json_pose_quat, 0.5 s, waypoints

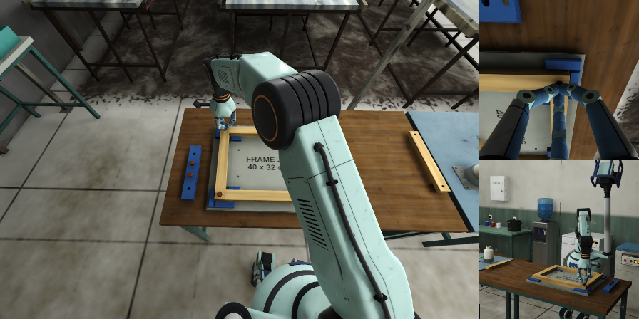R 500 392 73, 0 0 -100, 95 -30 0, 0, tips 0 -7 147, 6 3 147, -6 3 147. Base. Camera 35 224 669, 47 11 -87, 22 -98 0
{"arm": {"position": [0.500, 0.392, 0.073], "rotation": [0.001, -0.806, -0.591, 0.000], "gripper": 0.000, "thumb": [0.000, -0.007, 0.147], "index": [0.006, 0.003, 0.147], "middle": [-0.006, 0.003, 0.147]}, "base": [0.000, 0.000, 0.000]}

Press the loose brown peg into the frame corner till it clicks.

{"arm": {"position": [0.498, 0.391, 0.073], "rotation": [-0.003, -0.806, -0.591, 0.004], "thumb": [0.000, -0.009, 0.146], "index": [0.006, 0.004, 0.145], "middle": [-0.006, 0.004, 0.145]}}
